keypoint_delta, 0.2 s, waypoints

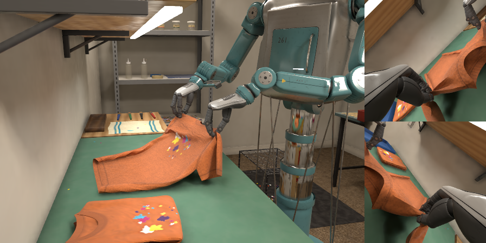R -7 257 1156, -19 97 -14, -79 -23 -57, 0, tips 16 36 125, 22 51 126, 4 51 125. L 100 256 898, -23 97 -3, 96 23 13, 0, tips 16 -37 125, 21 -52 126, 5 -49 125. Base. Camera 414, 0 24 97, 100 0 0

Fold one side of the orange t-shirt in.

R500487502494499495501501500t503533485i496480490m502490495 L505489503493498498493497498t503468485i499520490m500510494 B500500500
